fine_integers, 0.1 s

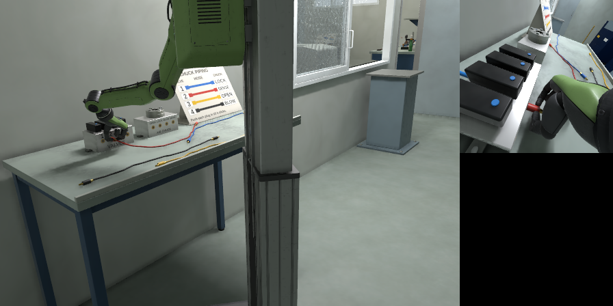R 416 -555 895, 23 -15 -96, -81 -58 -10, 5, tips 16 32 107, 18 58 109, 6 45 63, -10 43 56. Base. Camera 133 1028 1343, -12 -94 -32, -99 14 -4
41625,-55532,89516,27336,-14233,4391,506,1636,3156,10717,1829,5841,10924,647,4482,6299,-985,4305,5558,0,0,0

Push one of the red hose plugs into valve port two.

41632,-55545,89434,27351,-14244,4387,1104,1636,2647,10717,1727,6396,10878,648,4436,6550,-984,4207,5755,6,0,5
